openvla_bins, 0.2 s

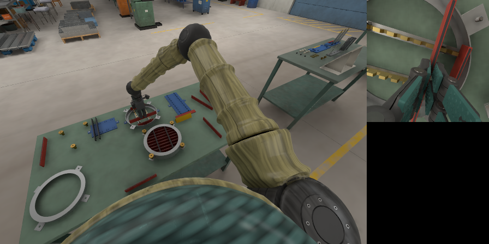R -295 -51 984, 0 66 76, 50 66 -57, 5. Base. Camera 777, 0 -65 -76

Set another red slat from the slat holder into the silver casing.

129 131 130 128 128 128 0 128 128 128
